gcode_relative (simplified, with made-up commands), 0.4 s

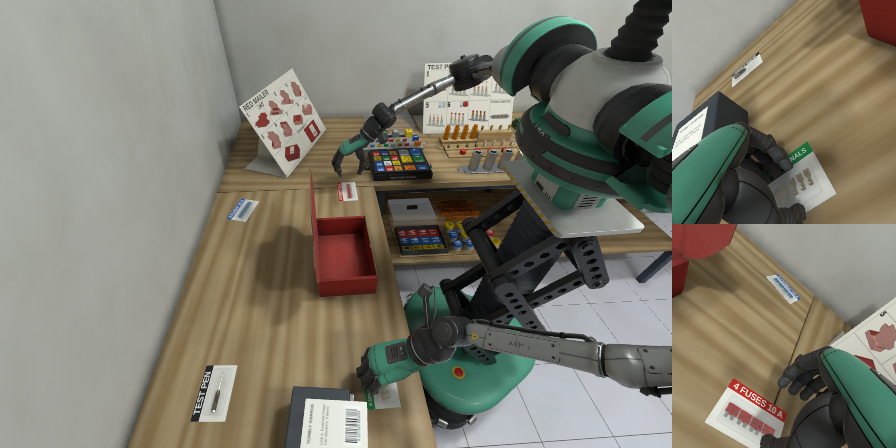R 475 -330 87, 1 1 -100, 100 2 1, 52, tips 15 13 124, 21 80 125, 4 80 125, -13 81 122, -28 83 109. L 459 323 16, 0 0 -100, -100 0 0, 36, tips 15 -19 124, 21 -70 125, 4 -70 125, -13 -68 122, -28 -67 109. Base. Camera 565 583 713, -3 -72 -69, -100 5 -1

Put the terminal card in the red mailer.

T1 G91 G1 X0.0 Y0.0 Z0.0 A0.0 B0.0 C0.0 S51.9
T2 G91 G1 X0.1 Y-0.5 Z21.5 A0.0 B0.0 C0.0 S20.7
T2 M100 (index) 0.0 1.0 -0.1
T2 M100 (little) -0.1 1.5 0.0
